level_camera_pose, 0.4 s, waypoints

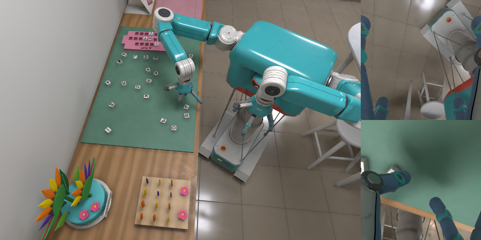R 32 924 680, 0 100 0, 41 0 91, 35, tips 0 -24 123, 96 0 108, 0 24 123, -96 0 109. L 282 713 427, 0 100 0, -82 0 58, 126, tips 0 73 123, 73 0 123, 0 -73 123, -73 0 123. Base. Camera 983, 2 86 51, 100 -2 0
R508731420500600500541500591035t500500500i500500500m500500500r500500500 L570678357500600500418500558126t500500500i500500500m500500500r500500500 B500500500

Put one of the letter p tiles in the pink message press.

R512732412500600500544500590034i499500500m500499500
